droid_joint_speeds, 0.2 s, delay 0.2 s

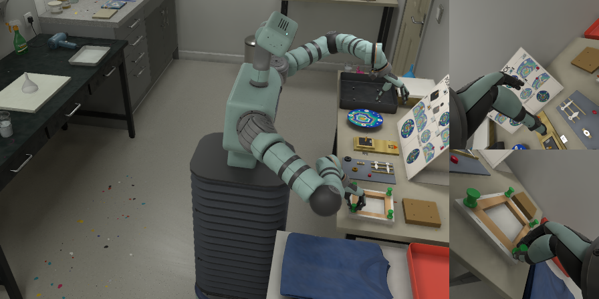R joints 65 56 -87 131 51 -100 131, 407 -149 892, 9 -5 -100, 100 0 9, 7, tips 13 29 105, 18 49 106, 4 49 105. L joints 90 67 -59 111 104 -103 97, 512 176 1166, 0 0 -100, -100 0 0, 81, tips 13 10 103, 18 -89 104, 3 -90 105. Torso joints 286. Base. Camera 193 -1427 2005, -16 80 -58, 98 20 0

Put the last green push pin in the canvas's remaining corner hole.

[0.00, 0.00, 0.00, 0.00, 0.00, 0.00, 0.00, 0.84, -0.001, -0.012, -0.001, 0.001, 0.012, -0.001, 0.000, 0.012, -0.001, 0.00, 0.00, 0.00, 0.00, 0.00, 0.00, 0.00, 0.00, 0.000, 0.000, 0.000, 0.000, 0.000, 0.000, 0.000, 0.000, 0.000, 0.000, 0.000, 0.000, 0.00]
